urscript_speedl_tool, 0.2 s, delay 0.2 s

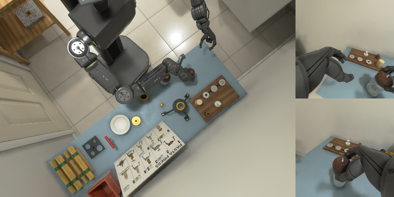R 264 1125 256, 42 84 34, 62 0 -78, 50, tips 13 7 104, 20 70 105, 5 69 105, -8 36 47, -18 35 43. L 345 1054 394, -14 72 -68, -98 0 19, 44, tips 13 -10 105, 20 -67 105, 5 -67 105, -8 -34 55, -18 -32 50. Base. Camera 1255, 0 100 9, 100 0 0

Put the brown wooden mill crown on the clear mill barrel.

speedl(in_tool([-0.065, 0.003, -0.086, 0.00, 0.00, 0.00]), a=5) # right
rq_move(62) # right
set_thumb([0.000, -0.028, 0.000]) # right
set_index([0.000, 0.034, 0.001]) # right
set_middle([0.000, 0.029, 0.000]) # right
set_ring([-0.002, -0.009, 0.011]) # right
set_little([-0.001, -0.010, 0.009]) # right
speedl(in_tool([0.086, 0.069, 0.046, -0.04, -0.35, 0.15]), a=5) # left
rq_move(143) # left
set_thumb([0.000, 0.022, 0.005]) # left
set_index([0.000, 0.000, 0.000]) # left
set_middle([0.000, -0.004, 0.004]) # left
set_ring([0.000, 0.000, 0.010]) # left
set_little([0.000, -0.005, 0.005]) # left
set_base([0.000, 0.000, 0.00])
